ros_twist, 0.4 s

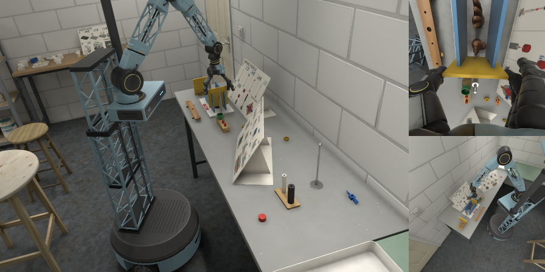R 439 456 167, 0 1 -100, 89 46 0, 126, tips 0 -78 176, 30 95 176, 0 71 178, -30 95 176. Base. Camera 855 -1483 1034, -23 82 -52, 97 21 -11

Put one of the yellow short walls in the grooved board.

twist: {linear: {x: 0.002, y: 0.001, z: -0.067}, angular: {x: 0.01, y: -0.01, z: 0.00}}
gripper: {position: 0.111}
thumb: {thumb_x: 0.000, thumb_y: 0.000, thumb_z: 0.000}
index: {index_x: 0.000, index_y: 0.000, index_z: 0.000}
middle: {middle_x: 0.000, middle_y: 0.000, middle_z: 0.000}
ring: {ring_x: 0.000, ring_y: 0.000, ring_z: 0.000}
cmd_vel: {linear: {x: 0.000, y: 0.000}, angular: {z: 0.000}}
